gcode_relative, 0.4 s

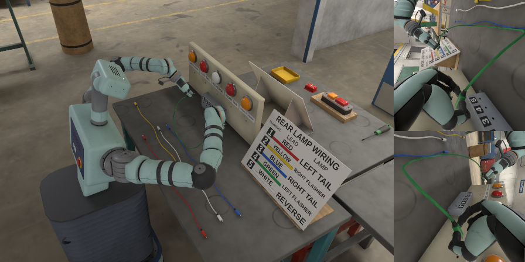R 579 -149 167, 57 -6 -82, 4 100 -4, 1, tips 14 28 90, 17 47 92, 6 38 53. L 580 145 167, 57 2 -82, -4 100 0, 2, tips 14 -28 90, 16 -47 92, 5 -38 53. Base. Camera -56 -1078 1089, 37 67 -65, 88 -48 -1

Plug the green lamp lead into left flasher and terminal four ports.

T1 G91 G1 X-0.1 Y3.0 Z1.5 A0.0 B0.1 C1.9 S0.0
T1 M100 (thumb) 0.0 -2.7 1.5
T1 M100 (index) -0.4 1.8 1.1
T2 G91 G1 X-0.1 Y-3.2 Z2.2 A0.0 B0.1 C-1.9 S0.0
T2 M100 (thumb) 0.4 1.7 1.3
T2 M100 (index) -0.5 -1.6 1.4
